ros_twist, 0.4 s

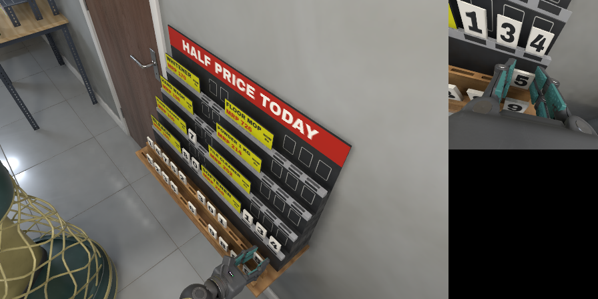R 968 15 85, 61 71 -34, 76 -65 0, 39. Base. Camera 939 -359 989, -11 66 -74, 99 17 -1

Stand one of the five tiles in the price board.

twist: {linear: {x: -0.004, y: -0.002, z: 0.115}, angular: {x: -0.02, y: 0.00, z: 0.00}}
gripper: {position: 0.030}
cmd_vel: {linear: {x: 0.000, y: 0.000}, angular: {z: 0.000}}
